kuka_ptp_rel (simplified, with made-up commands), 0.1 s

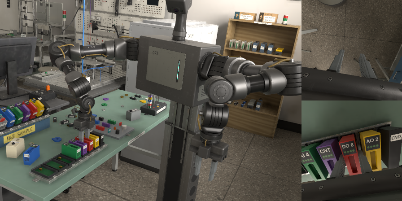R joints 85 40 -123 124 -60 -23 64, 368 -278 66, 0 0 -100, -97 -24 0, 32. L joints 115 62 -122 115 -77 6 147, 435 437 242, 0 0 -100, -12 99 0, 39. Torso joints 805. Base. Camera 1236 836 761, -74 -60 -31, -65 75 9

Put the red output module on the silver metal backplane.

R: PTP_REL {A1 -0.13, A2 -0.32, A3 -0.11, A4 -0.02, A5 -0.19, A6 -0.40, A7 0.34}
R: GRIP(46.7)
